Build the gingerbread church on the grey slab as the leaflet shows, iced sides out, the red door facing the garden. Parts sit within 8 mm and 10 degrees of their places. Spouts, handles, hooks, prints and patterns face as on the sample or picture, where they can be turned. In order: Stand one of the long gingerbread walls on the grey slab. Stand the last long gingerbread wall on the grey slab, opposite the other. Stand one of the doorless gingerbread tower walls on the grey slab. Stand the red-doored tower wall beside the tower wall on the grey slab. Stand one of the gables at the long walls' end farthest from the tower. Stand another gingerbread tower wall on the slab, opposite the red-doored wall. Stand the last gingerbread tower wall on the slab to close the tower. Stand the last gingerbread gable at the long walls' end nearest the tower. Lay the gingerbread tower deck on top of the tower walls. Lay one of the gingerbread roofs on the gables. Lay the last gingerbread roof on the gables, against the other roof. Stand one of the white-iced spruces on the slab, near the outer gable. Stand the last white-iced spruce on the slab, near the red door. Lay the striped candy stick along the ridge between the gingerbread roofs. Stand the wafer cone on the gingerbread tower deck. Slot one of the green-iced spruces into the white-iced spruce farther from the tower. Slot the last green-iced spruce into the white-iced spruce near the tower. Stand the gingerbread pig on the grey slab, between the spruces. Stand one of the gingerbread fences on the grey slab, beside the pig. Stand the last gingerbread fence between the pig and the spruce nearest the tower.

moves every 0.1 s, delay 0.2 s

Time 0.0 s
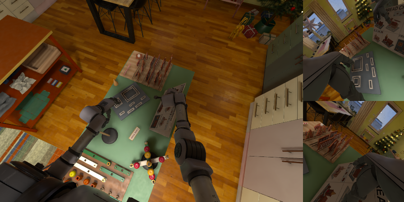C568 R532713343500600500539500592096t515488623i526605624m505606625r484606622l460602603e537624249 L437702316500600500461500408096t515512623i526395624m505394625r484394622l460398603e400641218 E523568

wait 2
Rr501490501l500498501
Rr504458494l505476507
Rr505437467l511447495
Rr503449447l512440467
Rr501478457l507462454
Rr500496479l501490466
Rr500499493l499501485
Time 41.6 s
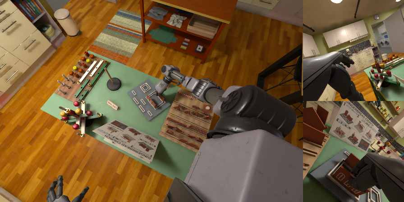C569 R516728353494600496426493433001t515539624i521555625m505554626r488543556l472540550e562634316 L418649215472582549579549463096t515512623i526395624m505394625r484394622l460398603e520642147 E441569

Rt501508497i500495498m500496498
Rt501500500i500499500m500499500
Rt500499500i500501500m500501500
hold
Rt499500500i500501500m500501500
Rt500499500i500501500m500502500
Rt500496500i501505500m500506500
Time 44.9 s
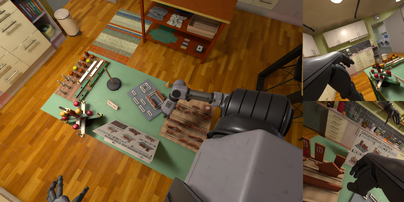C569 R529704303510599493442500419021t515529624i522565626m505564626r489540566l473538559e603629292 L418649215472582549579549463096t515512623i526395624m505394625r484394622l460398603e520642147 E441569

R502501462497491496500
R502504474498494497500
R501506487
R500506495499499499500
hold
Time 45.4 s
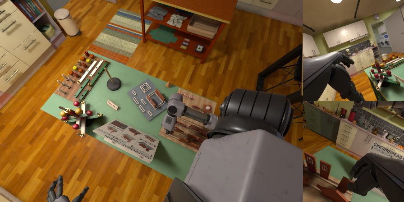C569 R532703281518598491456500410021t515529624i522565626m505564626r489540566l473538559e596638266 L418649215472582549579549463096t515512623i526395624m505394625r484394622l460398603e520642148 E441569

R499501500
hold
hold
hold
R501505500500498500500
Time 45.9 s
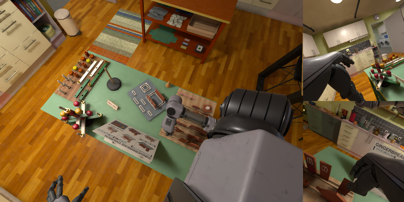C569 R532705280519598490457499410021t515529624i522565626m505564626r489540566l473538559e594639264 L418649215472582549579549463096t515512623i526395624m505394625r484394622l460398603e520642147 E441569

R501511500500496500500t500502500i500498500m500498500
R500517500500496500500t501505499i500497499m500497499
R500519500t500502500i500498500
R500516500t500504500i500495500m500495500
R500511500t500503500m500495500
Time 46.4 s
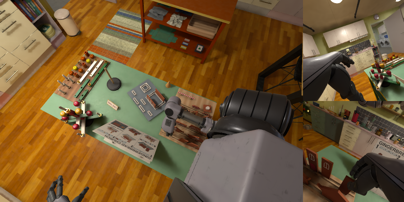C569 R532710280519598491461499408016t515532624i522562625m505562625r489540566l473538559e591640263 L418649215472582549579549463096t515512623i526395624m505394625r484394622l460398603e520642147 E441569

R500506500t500504500i499494500m500495500
R500502500t500504500i499494500m500495500
Rt500504500i499494500m500495500
Rt500502500i499494499m500495500
Rt500504499i500497499m500498499
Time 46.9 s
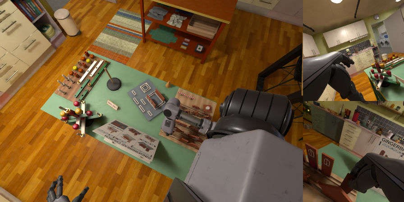C569 R532714280519598491461499408005t515536624i521556626m505555626r489540566l473538559e589642262 L418649215472582549579549463096t515512623i526395624m505394625r484394622l460398603e520642148 E441569

Rt501512496i500495498m500497497r500500498l500500498
R500497500t502518493i499493497m500495496r500500497
R500492500t502518493i499492496m500493496l500500497
R500487500i499490496m500492496r500500497
R500483500t502516494i499489496r500500497l500500498
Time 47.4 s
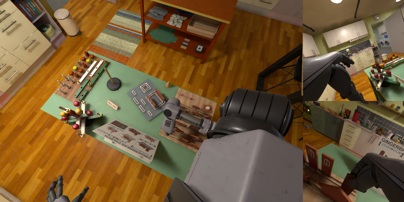C569 R532713280519598491461499408002t515538624i521555626m505554625r489540564l473538558e589641262 L418649215472582549579549463096t515512623i526395624m505394625r484394622l460398603e520642147 E441569

R496481502501502500500l500500498
R490481505501506500500r500500497l500500498
R482482509501511500500
R476482512502514500500r500501497l500501498
R472481515502517500500
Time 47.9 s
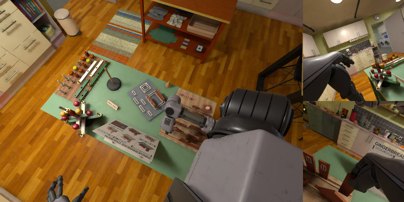C569 R529704281519598491456500410001t515538624i521554626m505554625r489540559l473538554e592640264 L418649215472582549579549463096t515512623i526395624m505394625r484394622l460398603e520642147 E441569

R470481516502518501500
R470482521502519501500r500501499l500501498
R472485523502519501500
R473486526503520501500
R475488526503519501500r500501499l500501499
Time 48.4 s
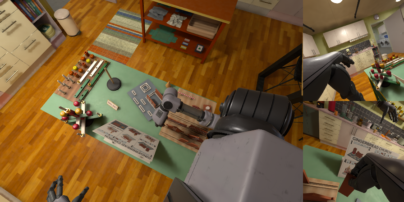C569 R514695290515598489430503429001t515538624i521554626m505554625r488541557l473539552e590641271 L418649215472582549579549463096t515512623i526395624m505394625r484394622l460398603e520642147 E441569

R476489528503519502500
R478490529503519501500
R480490531502520501500
R481490531502520502500
R484491533502519502500
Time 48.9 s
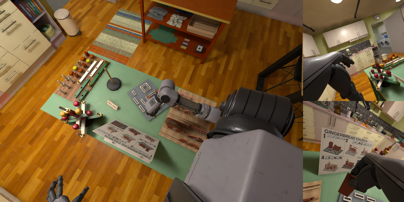C569 R501688304510599490410505457001t515538624i521554626m505554625r488543556l472540550e587641281 L418649215472582549579549463096t515512623i526395624m505394625r484394622l460398603e520642147 E441569

R485493534502519501500
R486494536502519501500
R487495536502519502500
R489499538502519502500
R489501540502519503500
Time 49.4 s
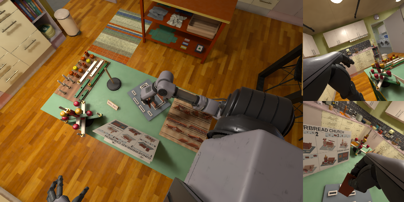C569 R493684322504599490400503491001t515538624i521554626m505554625r488543556l472540550e585640291 L418649215472582549579549463096t515512623i526395624m505394625r484394622l460398603e520642147 E441569

R490504540501519503500
R491508540500519503500
R492512540500519503500
R493514540501519502500
R493517538500519502500
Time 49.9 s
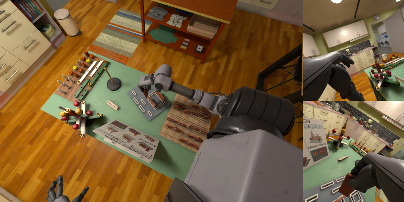C569 R487686343496599490403498526001t515538624i521554626m505554625r488543556l472540550e581639298 L418649215472582549579549463096t515512623i526395624m505394625r484394622l460398603e520642147 E441569

R493520538500520502500
R493522539499520503500
R494524539499519503500
R495524539499518503500
R496523537498517503500
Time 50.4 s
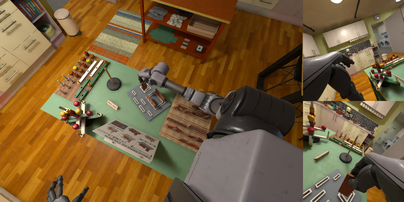C569 R483696364488599491419495558001t515538624i521554626m505554625r488543556l472540550e571641301 L418649215472582549579549463096t515512623i526395624m505394625r484394622l460398603e520642148 E441569

R497522530498515503500
R499520524499511502500
R500516513500507501500
R500511506
R500506501
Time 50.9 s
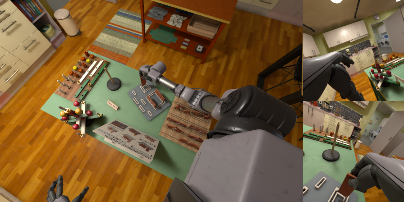C569 R481707380481598491436494577001t515538624i521554626m505554625r488543556l472540550e558641305 L418649215472582549579549463096t515512623i526395624m505394625r484394622l460398603e520642148 E441569

hold
hold
hold
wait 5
R500501500500500501500
R499501500499500502500
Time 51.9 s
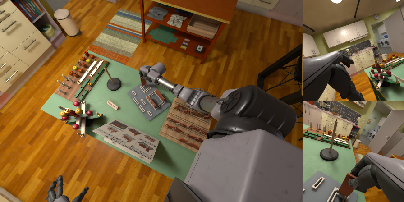C569 R481709381480598492437494578001t515538624i521554626m505554625r488543556l472540550e555641305 L418649215472582549579549463096t515512623i526395624m505394625r484394622l460398603e520642147 E441569

R500502500499500502500
R500501500499500502500
R500503499
R500504499500500501500
R499505500
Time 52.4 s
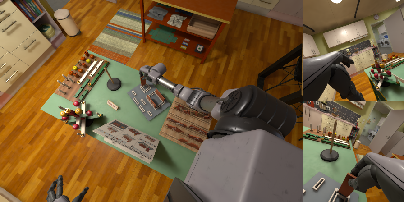C569 R481710381477597491438493578001t515538624i521554626m505554625r488543556l472540550e556641306 L418649215472582549579549463096t515512623i526395624m505394625r484394622l460398603e520642147 E441569

R500506500i499488495m500493497
R500505500
R500503500
hold
hold
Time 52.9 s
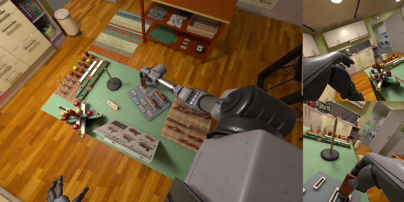C569 R481712381477597491438492578001t515538624i521554626m505554625r488543556l472540550e555641306 L418649215472582549579549463096t515512623i526395624m505394625r484394622l460398603e520642147 E441569

R500500500
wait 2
R500502500
R500504500
R500504500
hold
R500501500
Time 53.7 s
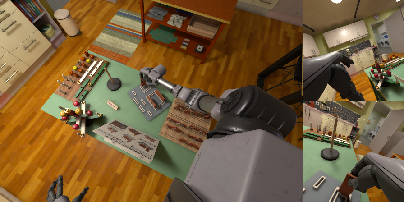C569 R481713381477597491438492578001t515538624i521554626m505554625r488543556l472540550e554641306 L418649215472582549579549463096t515512623i526395624m505394625r484394622l460398603e520642147 E441569

Rt502512496i499492497m500495498
Rt501504499i500497499m500498499
Rt500499500i500501500m500501500
hold
Ri500501500m500501500
Rt500499500i500501500m500501500
Rt500497500i500503500m500503500
hold
Ri500503500m500503500r500499502l500499502
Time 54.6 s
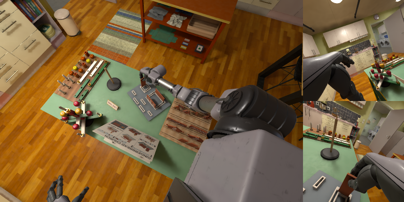C569 R481714381477597491438492578006t515536624i521556626m505556625r488543556l472540550e553641306 L418649215472582549579549463096t515512623i526395624m505394625r484394622l460398603e520642147 E441569

Ri500502500r500499505l500499504
Rt500501500r500497506l500499505
Rr500498506l500499505
Rr500499505l500499504
Ri500500499r500500504l500499503
